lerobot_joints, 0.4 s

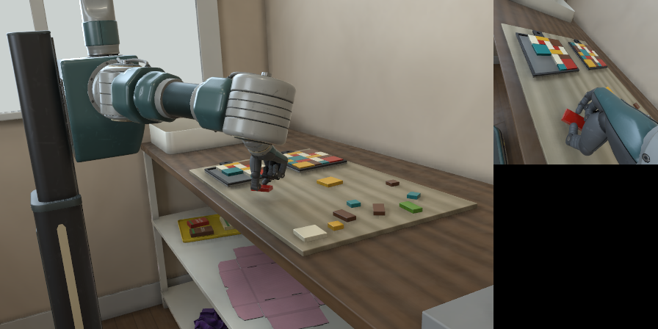R joints 84 69 -105 139 52 -46 48, 376 -94 43, -8 11 -99, 80 60 1, 11, tips 18 29 107, 18 64 108, 6 44 63, -10 41 57, -21 41 51. Torso joints 642. Base. Camera -97 -1101 400, 38 89 -25, 91 -41 -7
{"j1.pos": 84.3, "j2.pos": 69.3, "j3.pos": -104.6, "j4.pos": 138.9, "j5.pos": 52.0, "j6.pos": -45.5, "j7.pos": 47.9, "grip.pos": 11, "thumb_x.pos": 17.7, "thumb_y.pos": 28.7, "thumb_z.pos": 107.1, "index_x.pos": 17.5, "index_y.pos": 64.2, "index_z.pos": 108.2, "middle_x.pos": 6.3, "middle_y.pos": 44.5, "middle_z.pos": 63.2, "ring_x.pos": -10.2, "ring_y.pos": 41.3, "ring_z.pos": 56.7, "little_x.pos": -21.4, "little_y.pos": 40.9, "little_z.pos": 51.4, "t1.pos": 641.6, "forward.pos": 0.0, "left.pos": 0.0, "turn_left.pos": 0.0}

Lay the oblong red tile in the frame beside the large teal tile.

{"j1.pos": 87.4, "j2.pos": 54.6, "j3.pos": -103.1, "j4.pos": 132.0, "j5.pos": 65.7, "j6.pos": -43.6, "j7.pos": 33.3, "grip.pos": 0, "thumb_x.pos": 18.4, "thumb_y.pos": 37.5, "thumb_z.pos": 103.5, "index_x.pos": 18.7, "index_y.pos": 56.3, "index_z.pos": 104.8, "middle_x.pos": 6.3, "middle_y.pos": 44.9, "middle_z.pos": 62.7, "ring_x.pos": -10.1, "ring_y.pos": 43.2, "ring_z.pos": 55.8, "little_x.pos": -21.2, "little_y.pos": 41.3, "little_z.pos": 50.8, "t1.pos": 641.6, "forward.pos": -0.1, "left.pos": -0.2, "turn_left.pos": 0.0}
